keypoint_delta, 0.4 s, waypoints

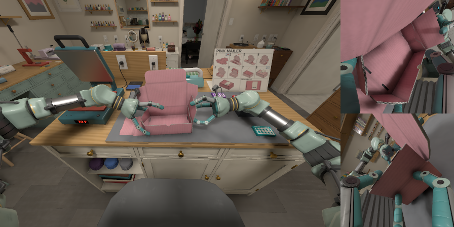R 106 333 402, -98 21 1, 21 97 14, 71, tips 0 -44 145, 37 27 146, -34 24 144. L -83 376 405, 84 54 5, 54 -84 -6, 142, tips 0 75 147, 72 -43 143, -73 -38 144. Base. Head 1 41. Camera 1310, 0 66 75, 100 0 0

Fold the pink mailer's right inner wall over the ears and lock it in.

R499507501500449492492511501t500486502i516504501m480507503 L502509500494506499512487497t500500500i443509503m562497499 B500500500
